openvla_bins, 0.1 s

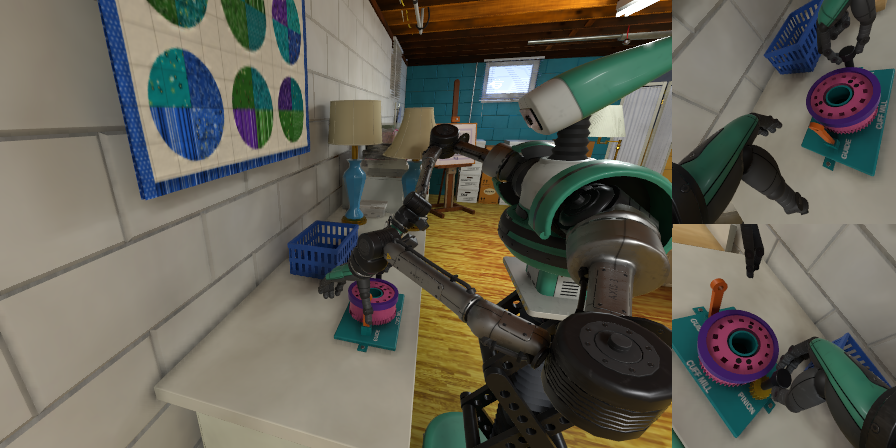R 134 135 924, 0 94 33, -100 3 -8, 24, tips 16 29 124, 24 67 125, 6 68 126, -10 43 56, -22 42 51. L 34 189 704, 0 95 33, 56 27 -79, 96, tips 15 17 120, 21 -111 122, 4 -112 123, -12 -112 118, -28 -109 99. Base. Camera 548, -1 -94 -34

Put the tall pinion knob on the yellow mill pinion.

128 128 128 130 166 143 24 127 127 128 128 127 127 128 128 128 128 128 128 128 128 128 128 128 128 128 128 128 255 128 128 128 128 128 128 128 128 128 128 128 128 128 128 128 128 128 128
